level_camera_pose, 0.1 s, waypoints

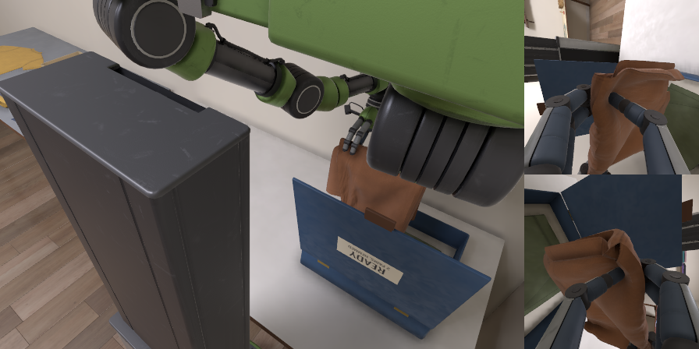R 408 624 685, -54 47 -70, -45 -86 -23, 3, tips 0 9 139, 12 29 146, -12 29 146. L 271 624 790, -52 54 -67, 33 84 42, 3, tips 0 3 142, 12 -18 147, -12 -16 147. Base. Camera 965, 1 67 74, 100 -2 0
R602656421446547430455414477003t500500500i500500500m500500500 L568656448448554433533584542003t500500500i500500500m500500500 B500500500

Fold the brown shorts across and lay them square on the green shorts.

R602656421447548430454414476000t500510494i500485496m500485496 L567656448448554433533584542000t500482490i500519492m500519492 B500462500
